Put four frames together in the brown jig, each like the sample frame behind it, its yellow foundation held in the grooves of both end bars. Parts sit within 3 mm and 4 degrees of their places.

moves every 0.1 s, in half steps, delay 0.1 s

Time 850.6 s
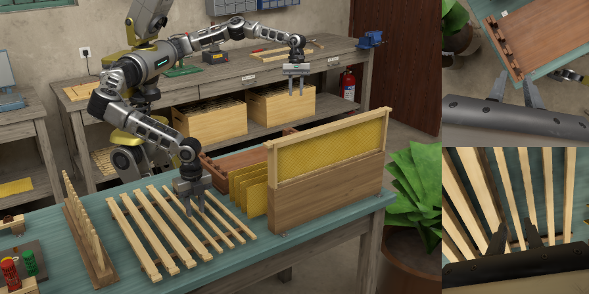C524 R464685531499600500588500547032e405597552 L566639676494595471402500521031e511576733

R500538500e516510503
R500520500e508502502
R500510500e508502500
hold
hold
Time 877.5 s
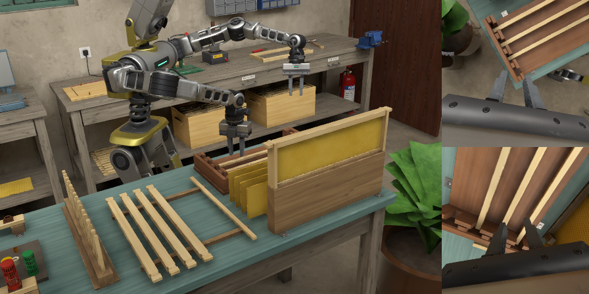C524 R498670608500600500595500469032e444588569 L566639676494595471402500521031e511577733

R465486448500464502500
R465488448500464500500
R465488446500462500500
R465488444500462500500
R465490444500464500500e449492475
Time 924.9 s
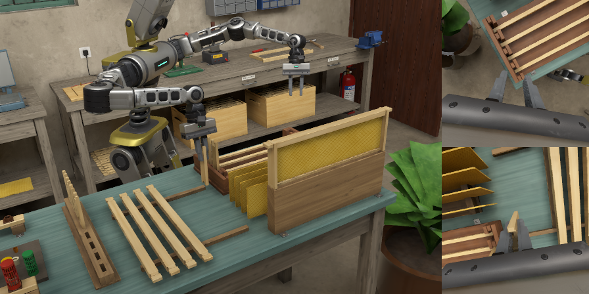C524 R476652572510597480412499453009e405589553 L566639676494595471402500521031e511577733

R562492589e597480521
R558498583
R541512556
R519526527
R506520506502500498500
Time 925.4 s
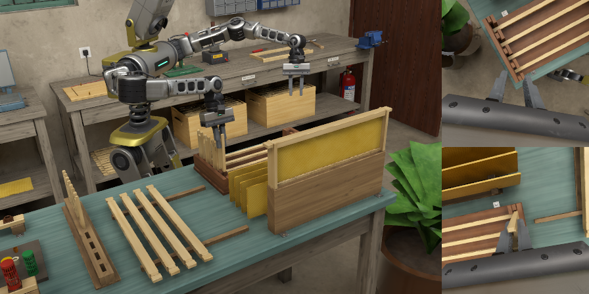C524 R488654590510598480412499453009e425587558 L567639676494595471402500521031e511577733

R500508500
hold
hold
R500504498
R500508498
R500518500
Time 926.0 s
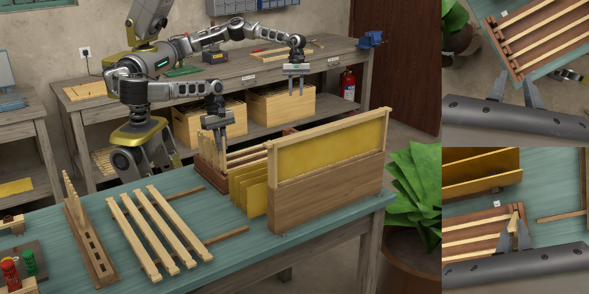C524 R488656590510598481412500453009e425588558 L566639676494595471402500521031e511577733

R500528500
R500534500
R500532500
R500530500
R500526500
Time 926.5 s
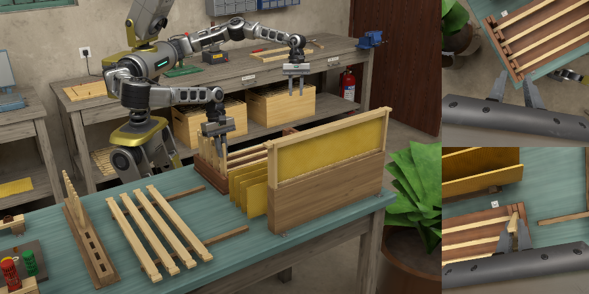C524 R488663590510598481412500453009e426591558 L566639676494595471402500521031e511577733

R500516500
hold
hold
hold
R500502500500500500526
hold
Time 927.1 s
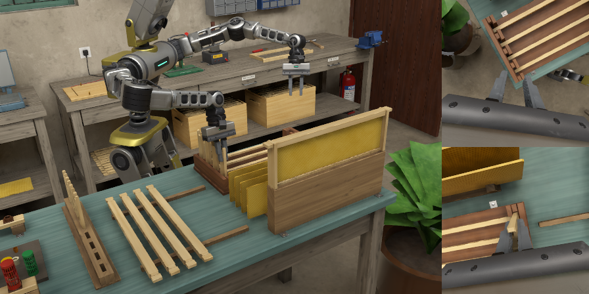C524 R488666590510598481412500453009e427592558 L566639676494595471402500521031e511577733

hold
hold
R500486498
R500462498
R500444500e490470498
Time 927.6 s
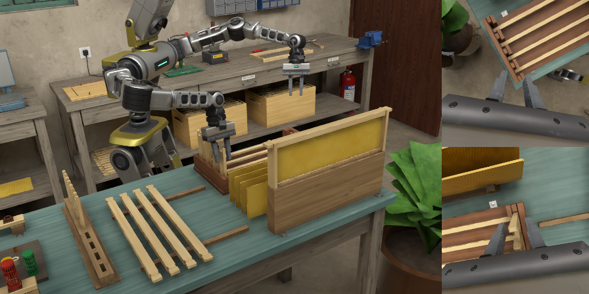C524 R488664589510598481412500453035e426591558 L566639676494595471402500521031e511577733

R500436502
R490436496
R471440483
R445452469
R426466458
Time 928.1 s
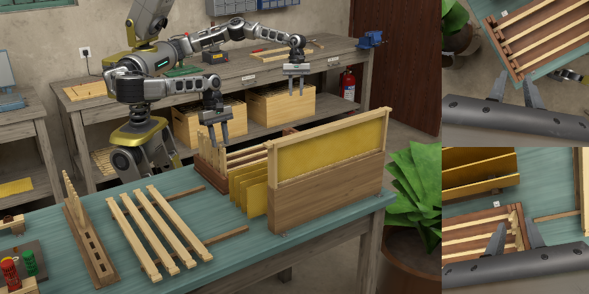C524 R484648587511598481412500453035e417585555 L567639676494595471402500521031e511577733

R414476450
R409482445
R409486447
R411488447
R409490447
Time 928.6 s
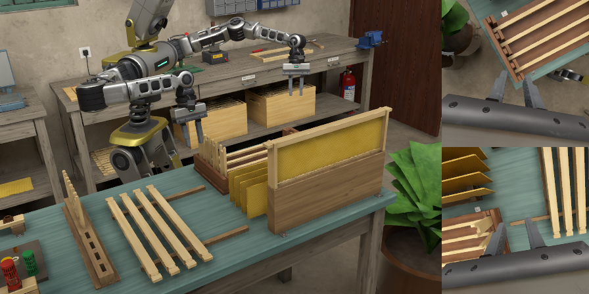C524 R460642574511598481412501453035e386590553 L566639676494595471402500521031e511577733

R409490445
R409492447502500502500
R409494447504498504500
R409496447506498504500e409548552
R409496445506498504500e421548554
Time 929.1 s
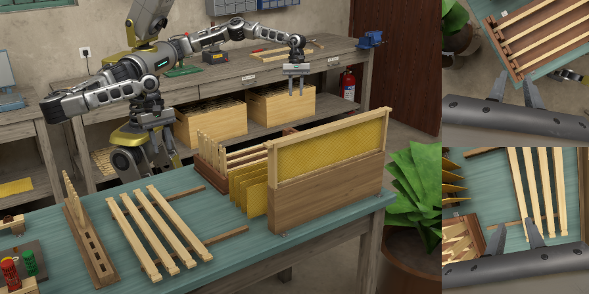C524 R435639559510598483412500452035e357602564 L566639676494595471402500521031e511576733

R409498447506496504500e431530555
R409498447506496504500e437504553
R409496447506498504500e443488551
R409498447504498504500e449478550
R409500447506496504500e458472544
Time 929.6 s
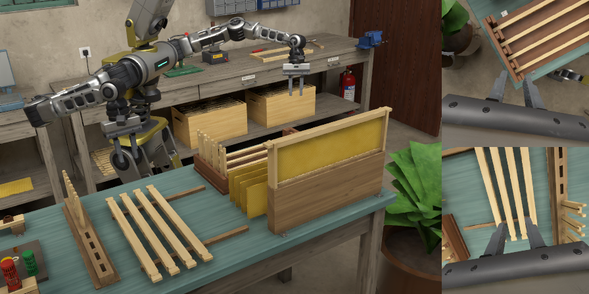C524 R410638545507599489413501450035e341603578 L566639676494595471402500521031e511577733

R409498445506496506500e468472534
R409498445506496506500e477482529
R407498447506496504500
R406500449506496504500e487474515
R406500449504498504500
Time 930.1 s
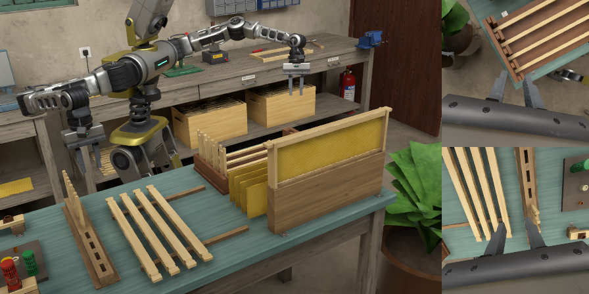C524 R385638530504600496415501447035e335597586 L566639676494595471402500521031e511577733

R410496449504498504500
R410494451504498504500
R424496458504496504500
R445498471
R469500484
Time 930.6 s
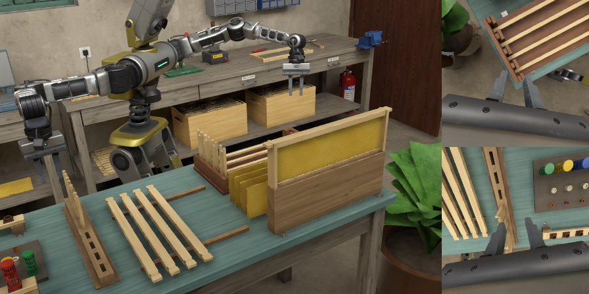C524 R362637518501600500417501445035e335594585 L566639676494595471402500521031e511577733

R488500493500500502500
R498500498
hold
hold
B500500502
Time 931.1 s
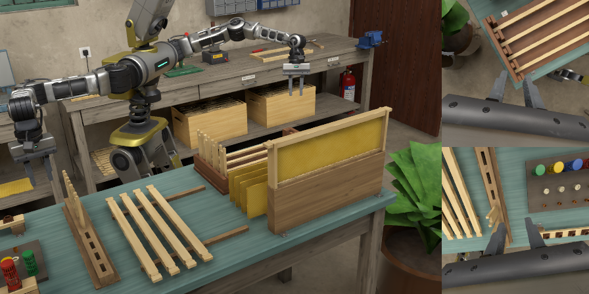C524 R359637517500600500417500445035e336593584 L566639676494595471402500521031e511577733

B500500510
B500500521
R504500500 L502500502 B500500532
B500500541
L500500502 B500500551
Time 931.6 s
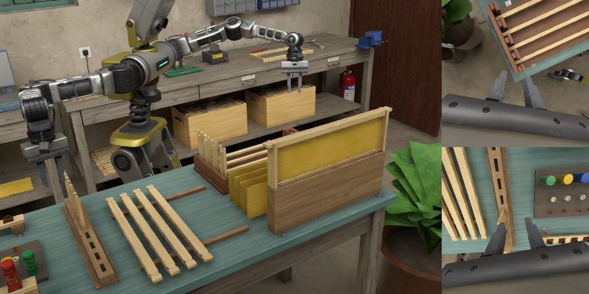C524 R375637513500600500422500437035e345593578 L567639690497595470401500513031e506577742

B500500559
R502498500 L500500502500498500500 B500500566
L500500502 B500500571
R502500500 L500500502 B500500576
B500500578
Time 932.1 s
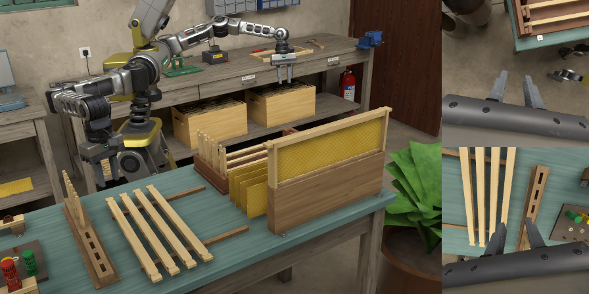C524 R419637511500600500440500420035e373593566 L559639731504595470401500486031e488577766

B500500579
B500500579
B500500578
B500500574
B500500568
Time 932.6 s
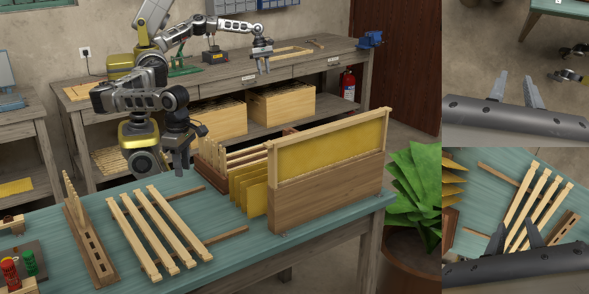C524 R468637522500600500466500406035e409593561 L539639773513595473409500458031e460577786

B500500562
B500500555
R498500500 B500500546
B500500537
R498500498 L502500498 B500500527
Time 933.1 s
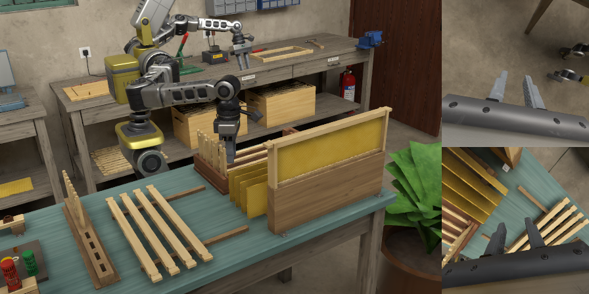C524 R498637537500600500485500401035e432593564 L519639797518595476419500441031e439577794

B500500516
R498500498 L502500496 B501500505
B509500500
B523500499
B538500500
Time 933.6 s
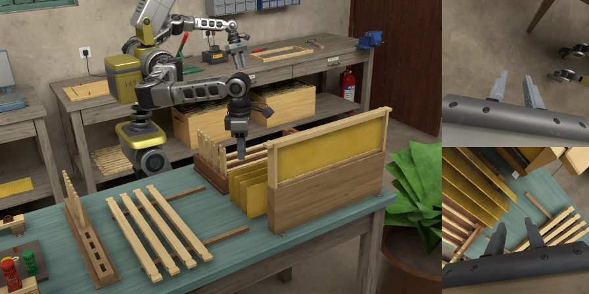C524 R505637541500600500488500401035e439593567 L519638801519595477421501439031e440577797

L506506504500502502500 B549500500
B556500500
B560500500
B561500500
B558500500
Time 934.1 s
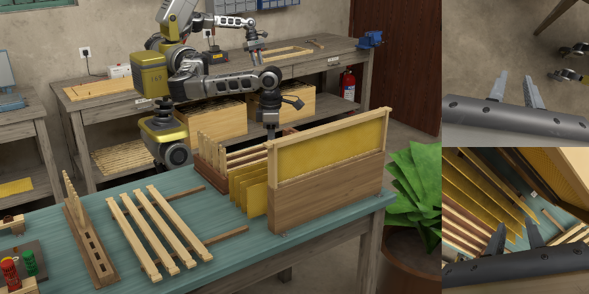C524 R532637555500600500488500401035e465593580 L547639815518596476420500440031e467577810

B550500500
B540500500
R496500498 B527500500
B513500500
B503500497
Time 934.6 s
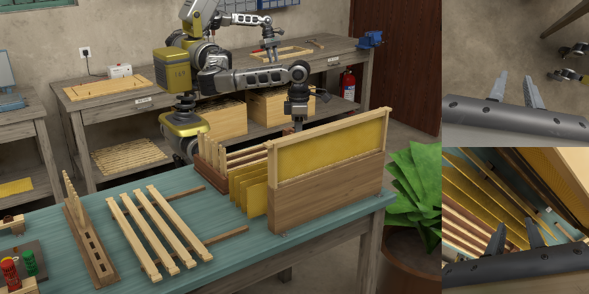C524 R550637564500600500488500401035e483593589 L564639824517596476420500440031e485577819

B499500489
B499500479
R500500498 B500500469
L502500498 B500500459
B500500450
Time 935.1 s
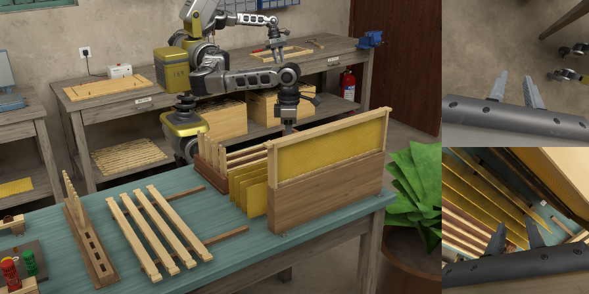C524 R535637555500600500479500402035e471593587 L574639813516596475415500447031e494577815

R498502500 B500500443
R498502500 B501500436
B501500430
L500500498 B500500426
L500500498 B500500423
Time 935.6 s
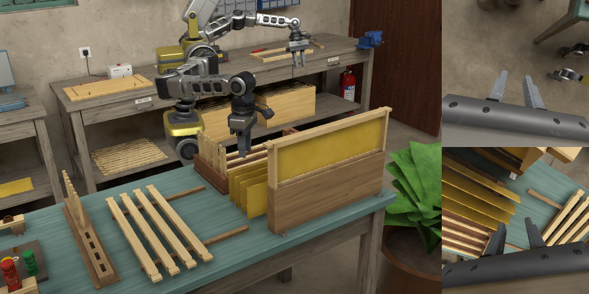C524 R496637540500600500455500410035e441593586 L596639780509596472405500470031e520577802

R498500500 B500500420
B500500419
B500500420
B500500422
B500500425
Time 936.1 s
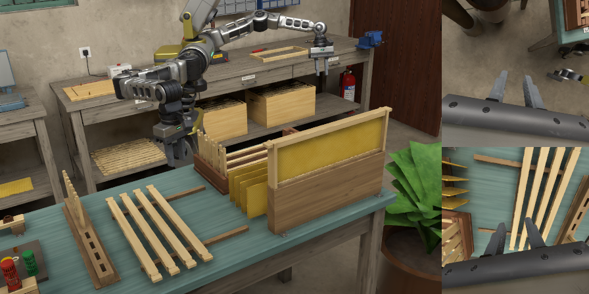C524 R444637535500600500431500428035e406593596 L611639735500596471400500500031e545577778

B500500430
B500500436
B500500442
B500500450
R502500500 B500500458
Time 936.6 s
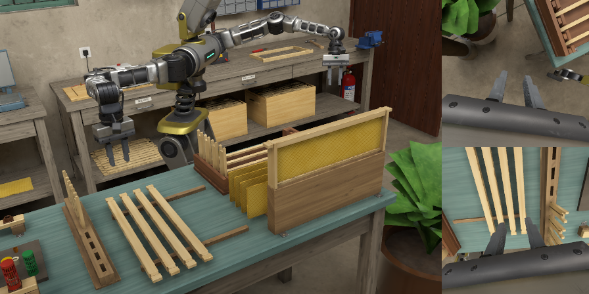C524 R404637542500600500416500446035e381593610 L614639697493596471403500523031e559577755

L500500502 B500500468
R502498498 B500500478
L502500502 B500500488
R502500500 L502500504
R502500500
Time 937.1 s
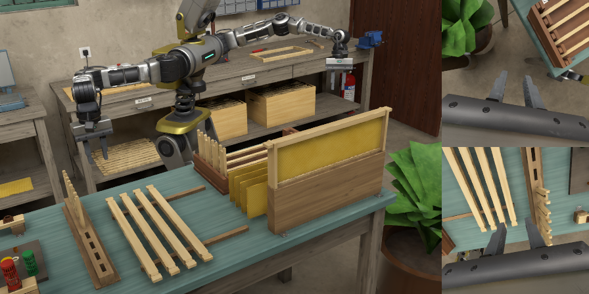C524 R392637546500600500412500452035e374593615 L613639686491596472405500530031e563577747

hold
L500500498
hold
hold
hold
R486510491
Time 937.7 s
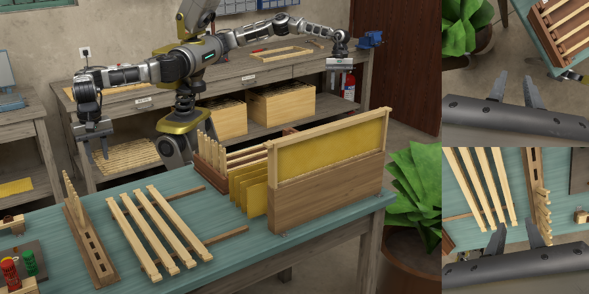C524 R393637546500600500412500452035e375593615 L613639686491596472405500530031e563577747

R471524479
R456536466
R448544459
R444546459
R446544461
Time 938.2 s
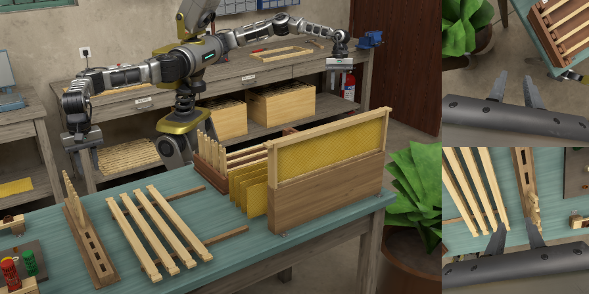C524 R382646538500600500412500452035e378594609 L613639686491596472405500530031e563577747

R457534470
R473522479
R487510489
hold
hold
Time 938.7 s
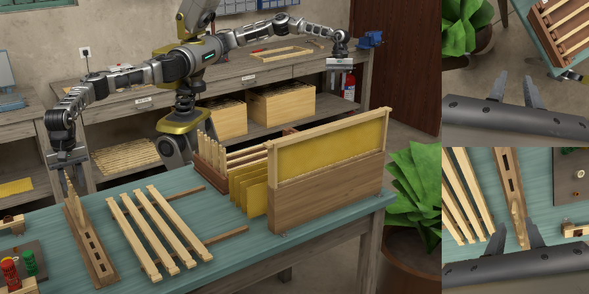C524 R374652532500600500412500452035e382596604 L613639686491596472405500530031e563577747

hold
R500522498
R500544498e502520498 Le500500500
R502554500e502524498
R502556500e504522496
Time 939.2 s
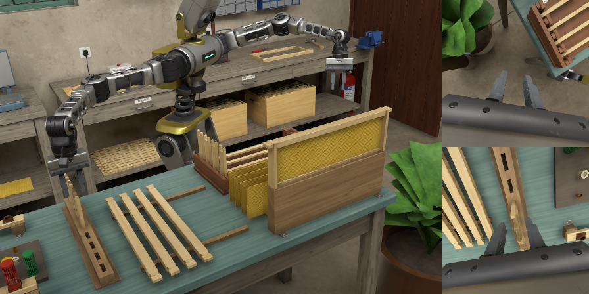C524 R374660532500600500412500452035e382599604 L613639686491596472405500530031e563577747

R500556500
R500552500500498500500
R498542500
R500530500
R500518500
